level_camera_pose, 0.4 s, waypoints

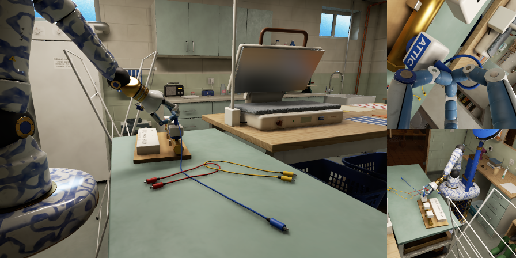R -69 149 854, 72 58 38, 53 -81 24, 1, tips 0 -8 130, 9 3 134, -8 3 134. Base. Camera 298, 0 23 97, 100 1 0
R483537463572558538553419524001t500500500i500500500m500500500 B500500500

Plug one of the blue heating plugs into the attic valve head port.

R483541464572559537553419525000t500504498i486495490m514493489
